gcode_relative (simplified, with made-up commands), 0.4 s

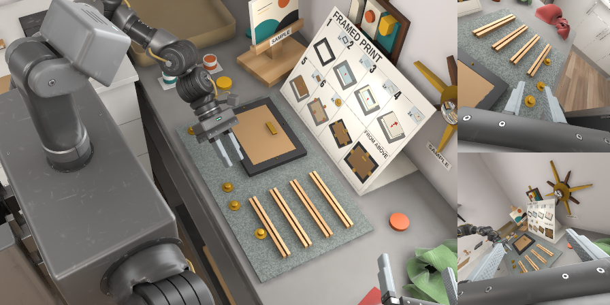R 470 -363 339, 55 82 -14, 77 -57 -27, 110. L 424 145 97, 4 -80 -59, -94 -24 26, 32. Base. Camera 4 -521 1165, 32 51 -80, 85 -52 0

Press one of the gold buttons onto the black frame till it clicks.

T2 G91 G1 X-30.4 Y-41.7 Z-19.1 A1.5 B-11.7 C-10.2 S31.9
